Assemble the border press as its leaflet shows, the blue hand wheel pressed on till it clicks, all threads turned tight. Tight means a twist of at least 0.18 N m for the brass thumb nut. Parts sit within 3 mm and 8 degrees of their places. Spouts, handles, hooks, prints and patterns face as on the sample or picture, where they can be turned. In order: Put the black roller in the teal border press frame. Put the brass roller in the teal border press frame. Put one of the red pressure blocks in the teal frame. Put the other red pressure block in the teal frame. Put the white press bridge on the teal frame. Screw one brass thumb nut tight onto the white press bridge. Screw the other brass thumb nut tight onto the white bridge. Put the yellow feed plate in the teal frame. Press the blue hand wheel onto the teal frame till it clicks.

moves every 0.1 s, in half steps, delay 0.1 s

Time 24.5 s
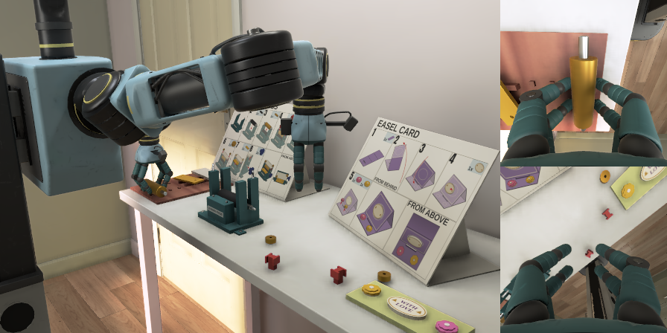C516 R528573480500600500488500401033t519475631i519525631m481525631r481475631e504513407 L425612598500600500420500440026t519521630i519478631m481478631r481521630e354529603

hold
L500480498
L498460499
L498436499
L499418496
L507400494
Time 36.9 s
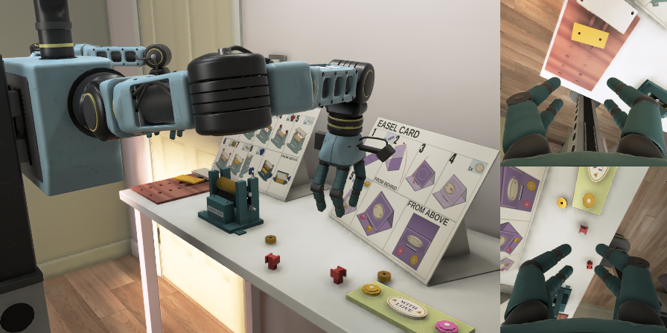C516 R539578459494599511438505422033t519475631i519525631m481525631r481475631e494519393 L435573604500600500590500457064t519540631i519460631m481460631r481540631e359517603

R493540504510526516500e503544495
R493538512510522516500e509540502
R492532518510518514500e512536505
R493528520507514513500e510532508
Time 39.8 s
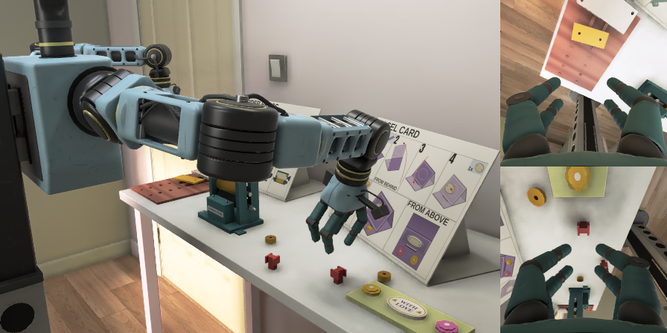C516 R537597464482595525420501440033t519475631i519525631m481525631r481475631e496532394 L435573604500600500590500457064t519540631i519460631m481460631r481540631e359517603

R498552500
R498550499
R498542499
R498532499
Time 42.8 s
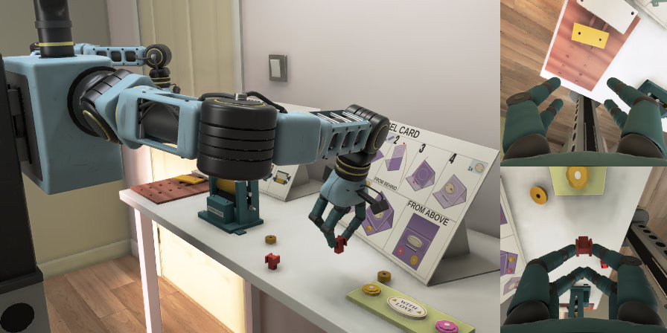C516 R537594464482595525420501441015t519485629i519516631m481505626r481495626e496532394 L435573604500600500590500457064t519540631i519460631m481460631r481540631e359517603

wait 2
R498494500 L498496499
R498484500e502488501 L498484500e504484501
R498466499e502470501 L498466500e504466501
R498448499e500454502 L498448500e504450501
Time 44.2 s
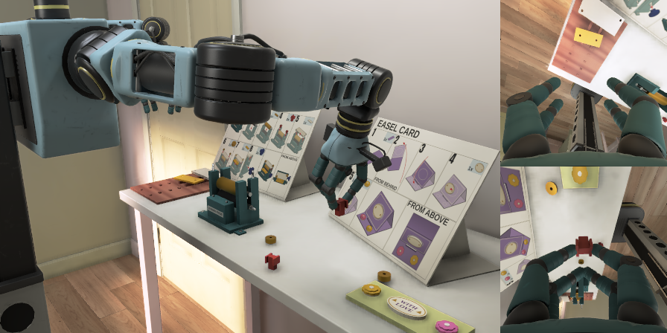C516 R537574464482595525420501441015t519485629i519516631m481505626r481495626e496512394 L436552604500600500590500457064t519540631i519460631m481460631r481540631e359496603

Re503472503 L496478501
hold
L498498500
hold
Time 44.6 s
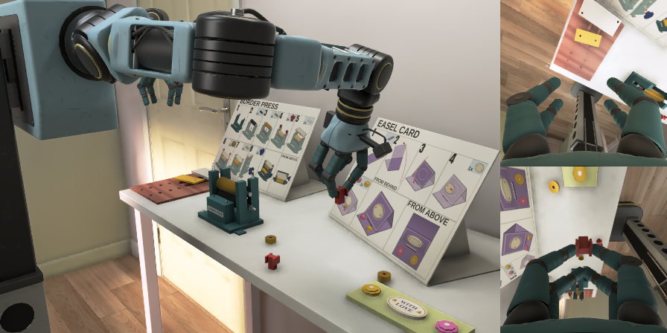C516 R537570464482595525420500441015t519485629i519516631m481505626r481495626e496508394 L436549604500600500590500457064t519540631i519460631m481460631r481540631e359492603

hold
hold
R489498515498510500500 L504510507502490500500
R480500534496522499500 L513526517502480500500
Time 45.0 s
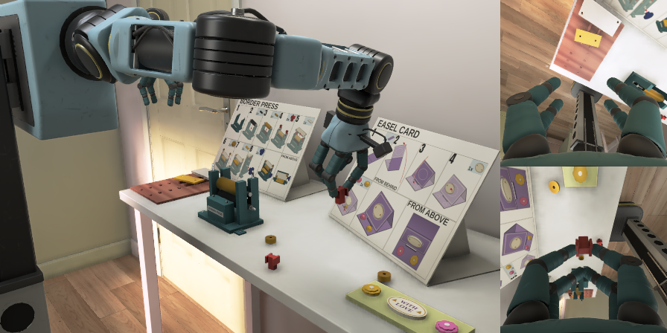C516 R537570464482595525419500441015t519485629i519516631m481505626r481495626e496508394 L436549604500600500590500457064t519540631i519460631m481460631r481540631e359492603

R466502560491538498500 L525548533500466500500
R455502582491550498500 L536564545500454500500
R443504601491562498500 L545580557500442500500
R436504613493570498500e532562554 L551592563502436500500
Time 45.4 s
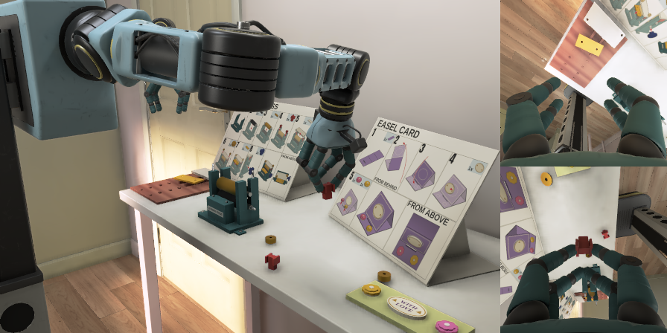C516 R532570475488596524409499460015t519485629i519516631m481505626r481495626e497511396 L440557610500600500597500476064t519540631i519460631m481460631r481540631e363492604

R433504620493576498500e536574569 L554598567502432500500
R434502622495578497500 L554600567502430500500
R432502622497578497500 L554600569501428498500
R432504622501578496500 L554598567501430498500e598534498
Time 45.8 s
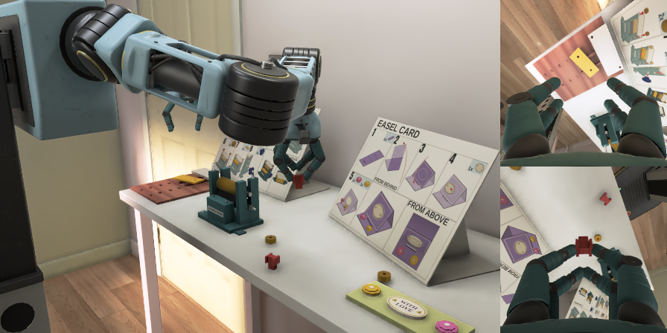C516 R520571497501598522400500507015t519485629i519516631m481505626r481495626e504527410 L451575622499600499598502520064t519540631i519460631m481460631r481540631e380496606

R432504622503578495500 L551594563503434497500e595542493
R432504622505578495500 L548586558504438499500
R431504620507578494500 L538576544504450499500
R433504618509576496500i500458467 L526564531504464499500
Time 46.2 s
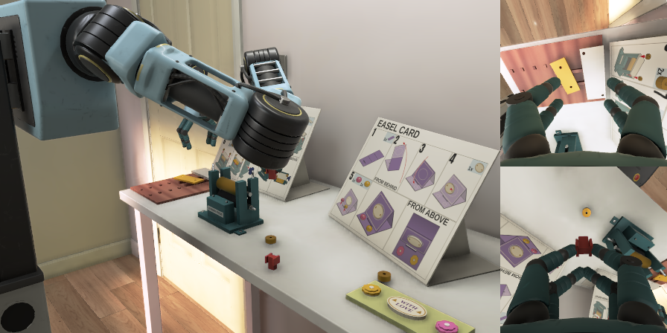C516 R511572515512597520410502544015t519485629i519516631m481505626r481495626e507536427 L458589631499600499587502550064t519540631i519460631m481460631r481540631e392501605

R438504604511568495500 L515550517
R446506590511558495500 L506540507501492498500
R462512563509542496500 L502524501
R475520539505526497500
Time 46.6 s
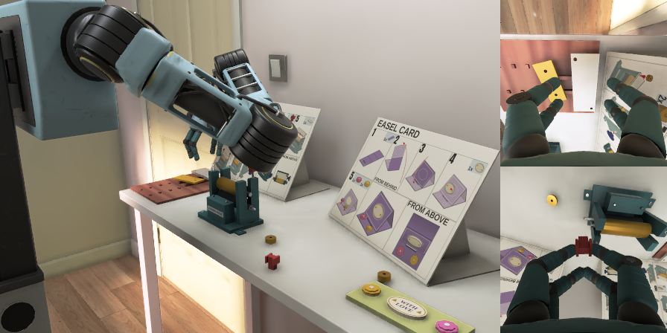C516 R502573533522596518434501575015t519485629i519516631m481505626r481495626e504544449 L461598635499600500580501560064t519540631i519460631m481460631r481540631e400508603

R486526520504512499500
R494526508 L499498496
R498518500
hold
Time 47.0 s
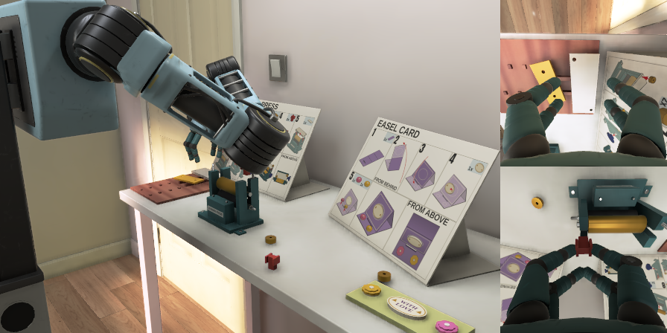C516 R499578537525595518440500580015t519485629i519516631m481505626r481495626e501547455 L461599635500600500580501560064t519540631i519460631m481460631r481540631e400509603

R499502496
hold
Rt500525487
hold
hold
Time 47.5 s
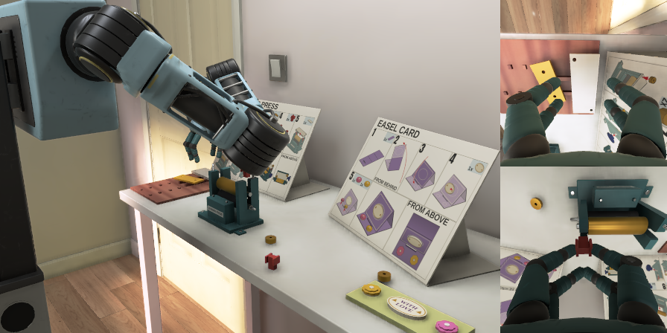C516 R499578537525595518440500580015t519485630i519516631m481505626r481495626e501547455 L461599635500600500580501560064t519540631i519460631m481460631r481540631e400509603

hold
hold
L499496496
R501498498
hold
hold
L499498496
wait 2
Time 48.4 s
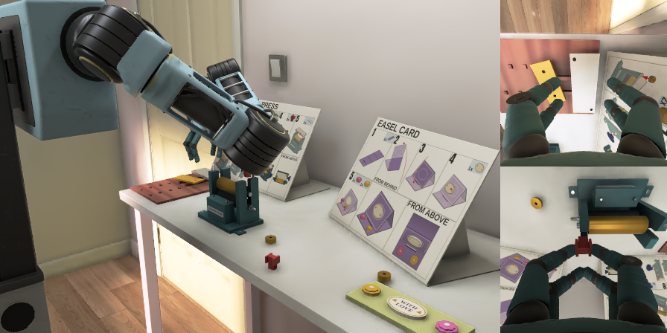C516 R500578537525595518440500580015t519484630i519516631m481505626r481495626e501547455 L461598635500600500580501560064t519540631i519460631m481460631r481540631e400509603

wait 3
R498500499498500499500
R494504501495498497500
R494506501493498496500
R494510501
R496512499498498499500
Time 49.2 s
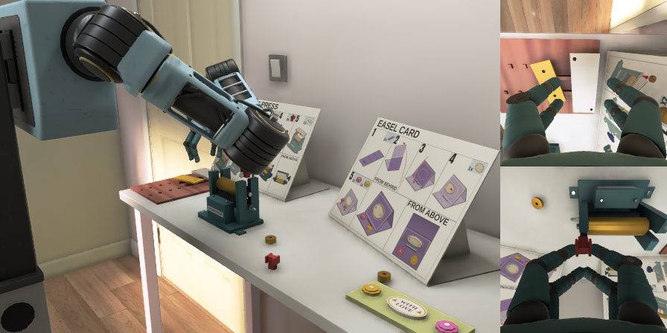C516 R499579538526595516439503579015t519484630i519516631m481505626r481495626e501547457 L461598635500600500580501560064t519540631i519460631m481460631r481540631e400509603

R497512497
R499512496
R501514496
R499514496
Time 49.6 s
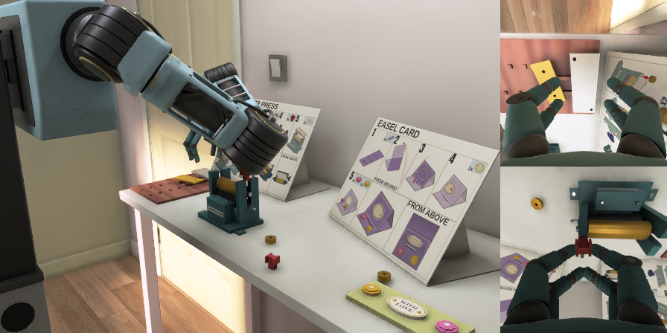C516 R499581538526595515439504579015t519484630i519516631m481505626r481495626e501547456 L461598635500600500580501560064t519540631i519460631m481460631r481540631e400509603

R499514496
R499514496
R501514496
R501512496
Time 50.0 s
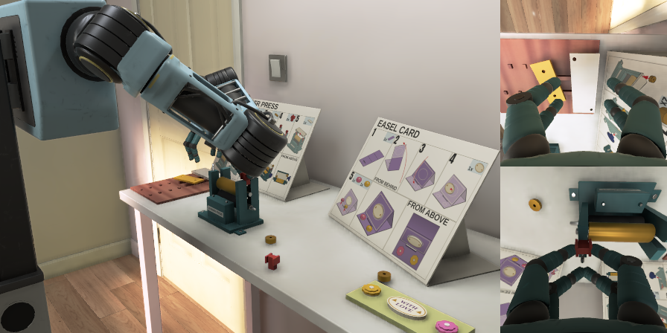C516 R499583537526595516439504579015t519484630i519516631m481505626r481495626e500548456 L461598635500600500580501560064t519540631i519460631m481460631r481540631e400509603

R501510496502500501500
R501508496507500504500
R500506494510500508500
R500506494510500508500
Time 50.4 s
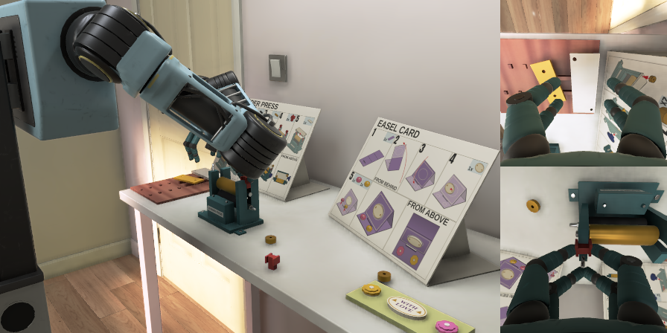C516 R499585537525595517439503579015t519484630i519516631m481505626r481495626e500549454 L461598635500600500580501560064t519540631i519460631m481460631r481540631e400509603

R499508496i500458466
R499510496
hold
hold
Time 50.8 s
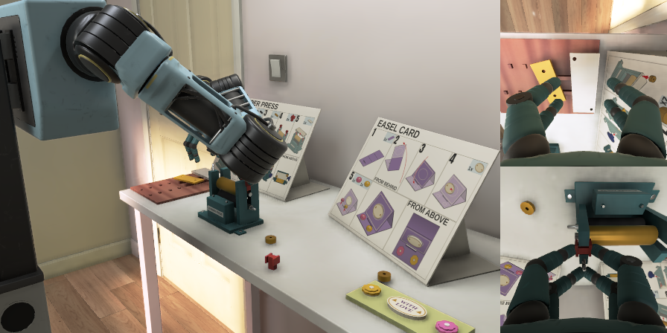C516 R499587537522595521439497579015t519484630i519515630m481505626r481495626e500549451 L461598635500600500580501560064t519540631i519460631m481460631r481540631e400509603

hold
hold
Rt500514495i500475487m500484491r500516491
Rt500499500i500499500m500501500r500501500
Rt500498500i500502500m500502500r500498500
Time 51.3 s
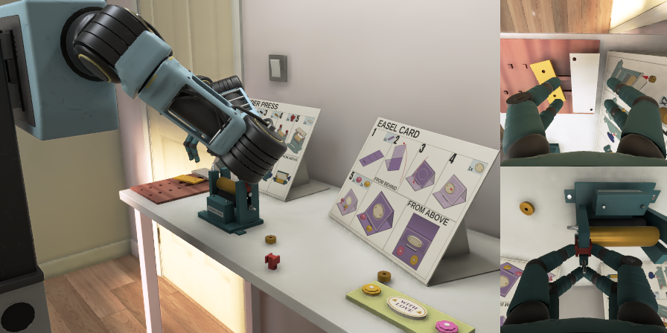C516 R499587537522595521439497579016t519484630i519516630m481505627r481495627e500549451 L461598635500600500580501560064t519540631i519460631m481460631r481540631e400509603

Rt500496500i500504500m500504500r500496500
Rt500496500i500504500m500503500r500496500
hold
Rt500499500i500503500m500508502r500492502
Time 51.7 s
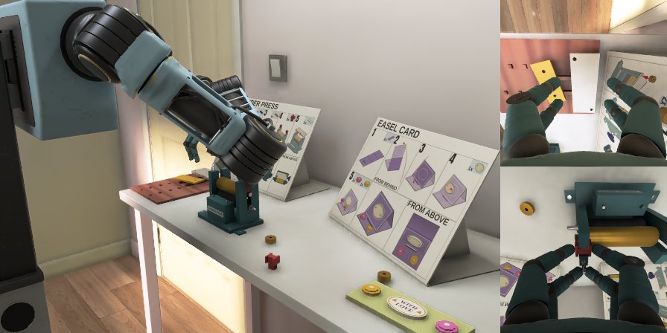C516 R499587537522595521439497579024t519480630i519519631m481509627r481491627e500550451 L461598635500600500580501560064t519540631i519460631m481460631r481540631e400509603

Rm500510503r500490503
Rt500499501i500502500m500510503r500490503
Rm500508502r500492502
hold
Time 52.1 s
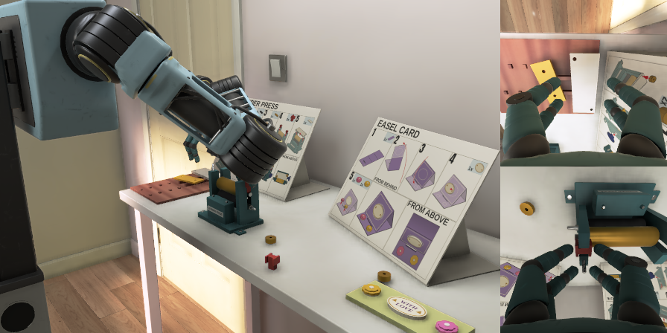C516 R499587537522595521439497579028t519478630i519522631m481518629r481482629e500549451 L461598635500600500580501560064t519540631i519460631m481460631r481540631e400509603

Rm500503501r500497501
hold
hold
R500482498r500499500
R500464498500498500500t500498500i500502500m500502500r500497500
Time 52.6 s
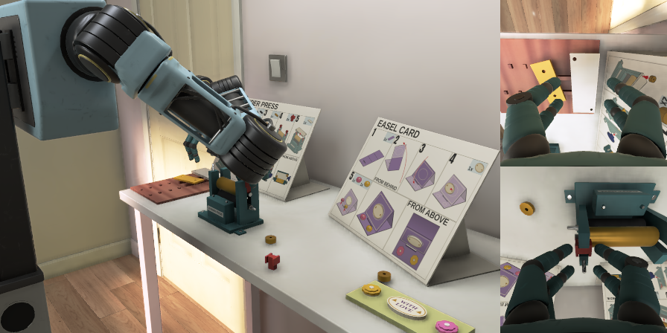C516 R499587537522595521439497579029t519477631i519523631m481523631r481477631e500549451 L461598635500600500580501560064t519540631i519460631m481460631r481540631e400509603

R500446498496486499500
R499440494489470499500i500502500m500502500r500498500
R501450481481444497500
R505468462474420496500
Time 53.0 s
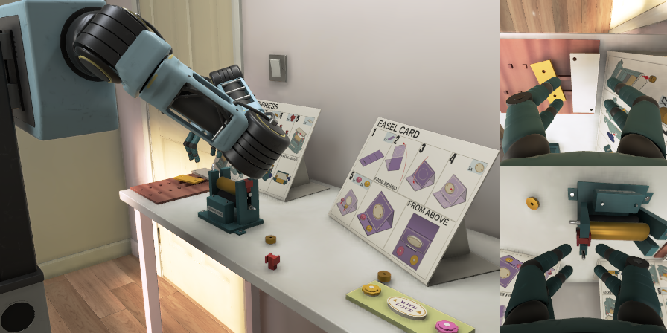C516 R499579537521596520431500572033t519475631i519525631m481525631r481475631e503545453 L461598635500600500580501560064t519540631i519460631m481460631r481540631e400509603

R508490442470402495500
R510504432468396498500
R508514426469392500500
R508518424469392502500
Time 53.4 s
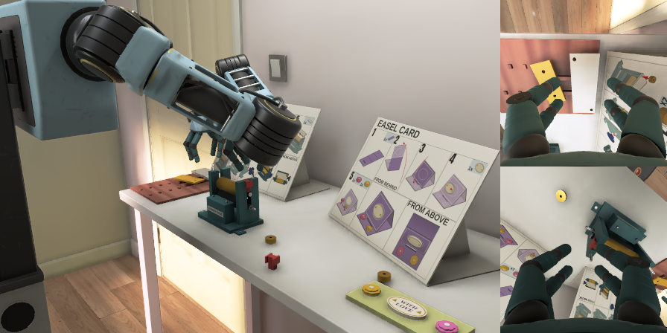C516 R500577529515598514406510532034t519475631i519525631m481525631r481475631e507541448 L461598635500600500580501560064t519540631i519460631m481460631r481540631e400509603

R508518424472390505500
R510518425475390506500
R510518425478390510500
R508518426480390511500
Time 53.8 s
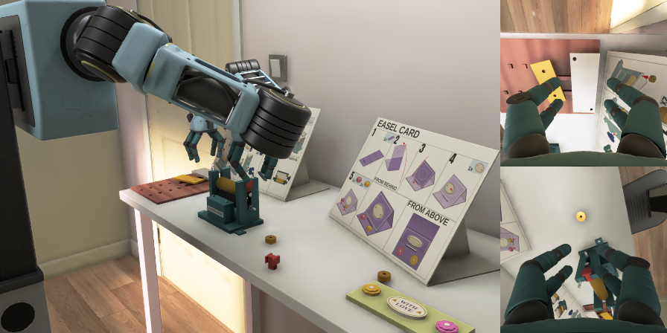C516 R501580517508600505405509469034t519475631i519525631m481525631r481475631e509536439 L461598635500600500580501560064t519540631i519460631m481460631r481540631e400509603

R508516426481390515500
R508518426484390517500
R508518426486390518500
R508518426489390521500
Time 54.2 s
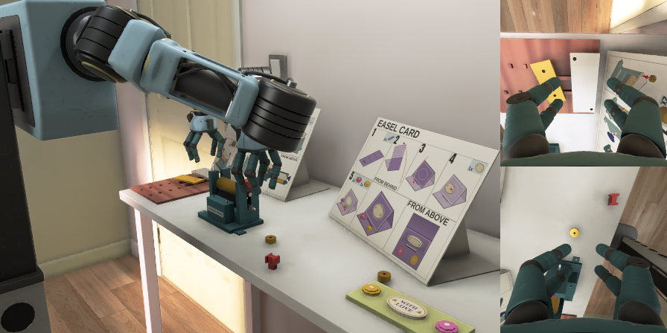C516 R503583504500600496442497418034t519475631i519525631m481525631r481475631e510531430 L461598635500600500580501560064t519540631i519460631m481460631r481540631e400509603

R508518426489390523500
R508518426492390527500
R508518426495390528500
R508518426497392530500
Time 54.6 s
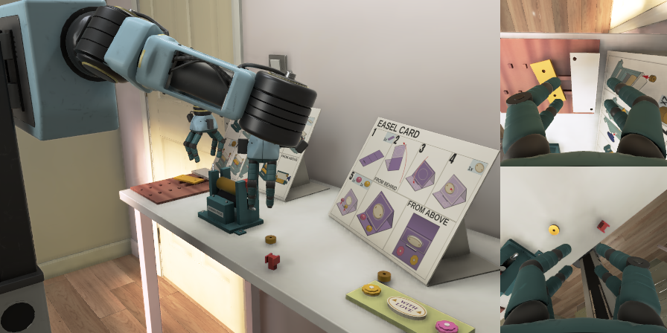C516 R504586492492599487503488401034t519475631i519525631m481525631r481475631e509528422 L461598635500600500580501560064t519540631i519460631m481460631r481540631e400509603

R509518428498396532500
R508518432500402531500
R506522443501418529500
R503526456501438522500
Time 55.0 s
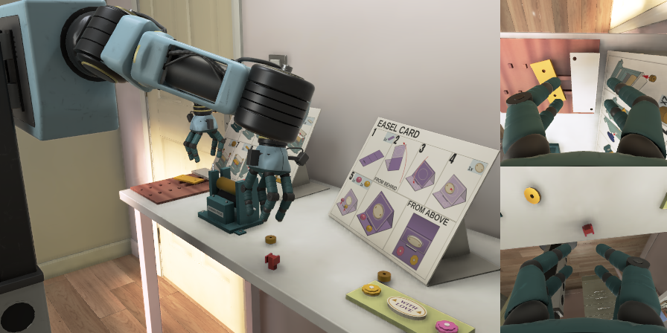C516 R506590479485596478566494425034t519475631i519525631m481525631r481475631e507524415 L461598635500600500580501560064t519540631i519460631m481460631r481540631e400509603

R501530471501464514500
R500532484
R500524492500494502500
hold
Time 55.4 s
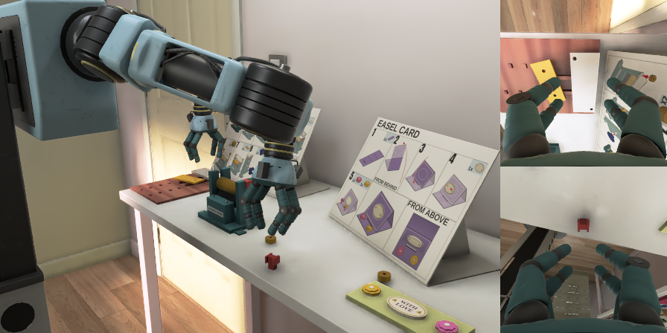C516 R506595474481595475581500441034t519475631i519525631m481525631r481475631e507525413 L461598635500600500580501560064t519540631i519460631m481460631r481540631e400509603

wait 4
R498498500
hold
hold
R496514501500504500500
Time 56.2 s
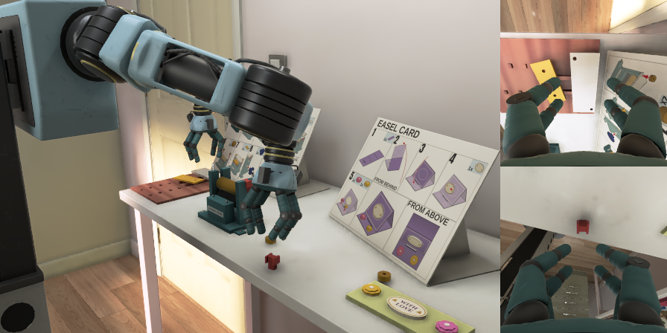C516 R507596474482595475581500441034t519475631i519525631m481525631r481475631e507525414 L461598635499600500580501560064t519540631i519460631m481460631r481540631e400509603

R496530501500508500500
R496546501500510500500
R496554501
R496550499
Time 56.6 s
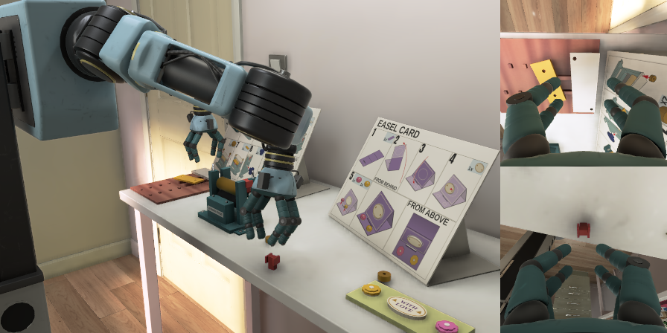C516 R506600474481595476579500439034t519475631i519525631m481525631r481475631e506527414 L461598635500600500580501560064t519540631i519460631m481460631r481540631e400509603

R498542500501502498500
R498532499
R498524499
R500514498
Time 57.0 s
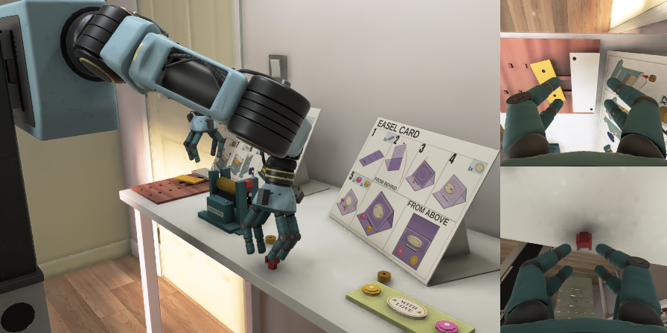C516 R506608474481595476578500437034t519475631i519525631m481525631r481475631e506530416 L461598635500600500580501560064t519540631i519460631m481460631r481540631e400509603

hold
hold
R498500499
Rt500512500i500488500m500488500r500512500
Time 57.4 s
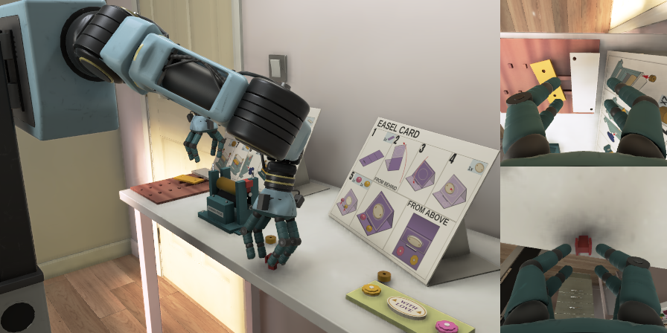C516 R506610474481595476578500437034t519475631i519525631m481525631r481475631e506530416 L461598635500600500580501560064t519540631i519460631m481460631r481540631e400509603

hold
Rt500511500i500488500m500488500r500512500
Rt500508496i500487495m500488495r500512495
Rt500519490i500470484m500475486r500525486
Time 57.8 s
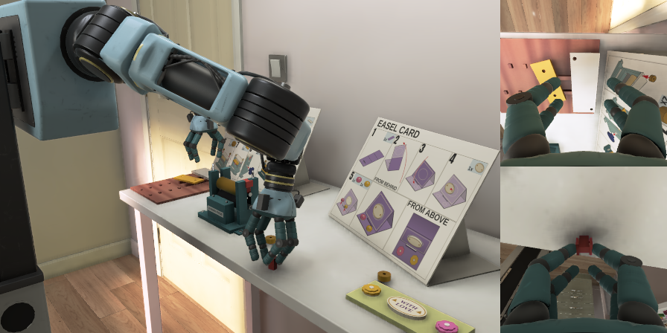C516 R506610474481595476578500437018t519484632i519518632m481511630r481488630e506530416 L461598635500600500580501560064t519540631i519460631m481460631r481540631e400509603

Rt500526484i500460473m500468477r500532477
Rm500474481r500526481
Rt500527484i500459470m500473479r500527479
Ri500458468m500472478r500528478
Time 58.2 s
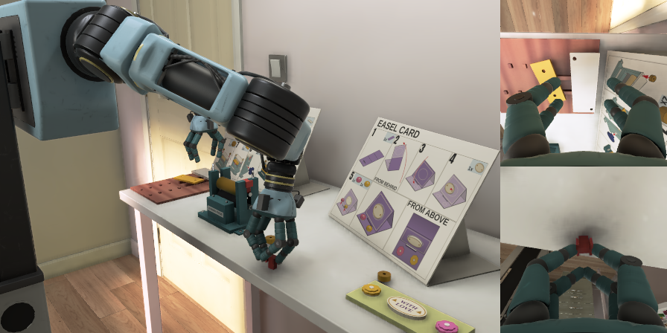C516 R506610474481595476578500437015t519486630i519517631m481505626r481495626e506530416 L461598635499600500580501560064t519540631i519460631m481460631r481540631e400509603

hold
hold
R498482500
R498464500
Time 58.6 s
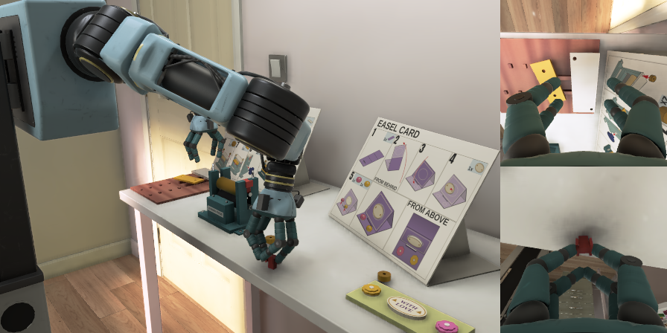C516 R506610474481595476578500437015t519485630i519516631m481505626r481495626e506530416 L461598635500600500580501560064t519540631i519460631m481460631r481540631e400509603

R498440500
R498422500
R497404505500504500500
R490394519498506500500
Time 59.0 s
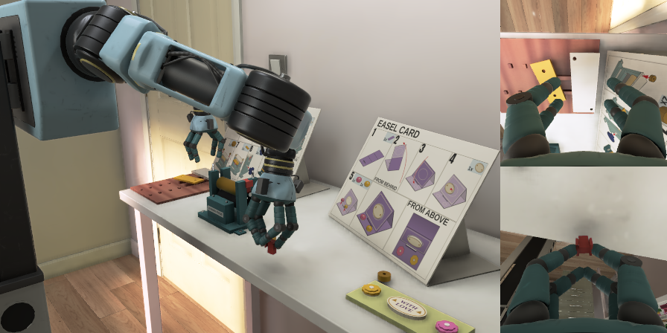C516 R506600475481595477578500437015t519485630i519516631m481505626r481495626e506527414 L461598635499600500580501560064t519540631i519460631m481460631r481540631e400509603

R480406550498508500500e521486534
R467428583499510502500
R457450608500510502500
R452460619500510500500
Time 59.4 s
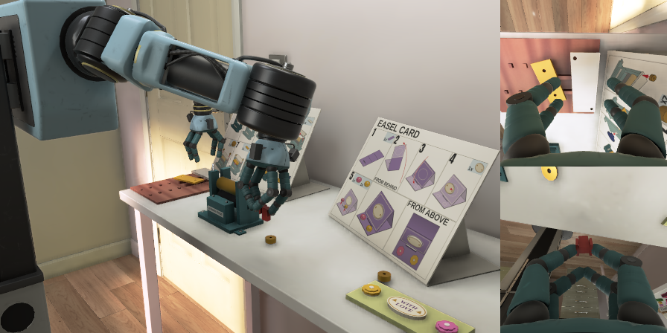C516 R502584486479595477574500433015t519485630i519516631m481505626r481495626e510526422 L461598635499600500580500560064t519540631i519460631m481460631r481540631e400509603

R450464622500510500500
R448464622500508500500e515508624
R450466620502508500500e511492625
R450466620502510500500e507476624
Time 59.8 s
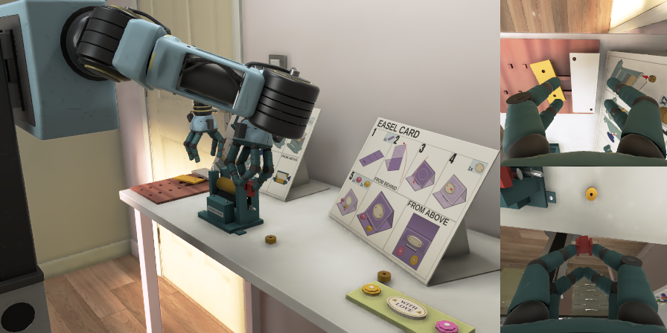C516 R494579507478595478571499429015t519485630i519516631m481505626r481495626e513528442 L461598635499600500580500560064t519540631i519460631m481460631r481540631e400509603

R452466619502510500500e498470622
R452466619502510500500e486474623
R452466619502510500500
R452466619502510500500
